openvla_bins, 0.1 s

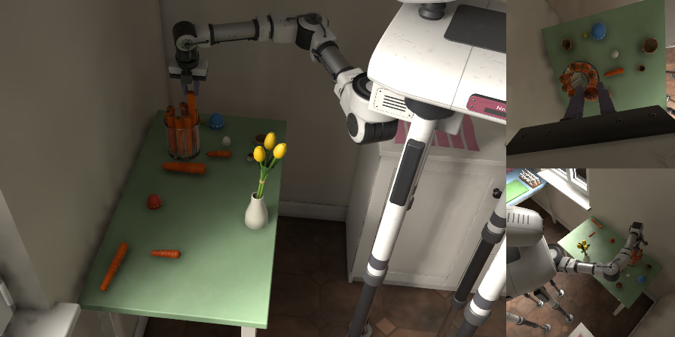R -196 -246 1627, -2 57 82, 100 9 -3, 24. Base. Camera 1161, 3 -75 -67

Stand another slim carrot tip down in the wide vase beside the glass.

128 133 132 128 128 128 43 128 128 128
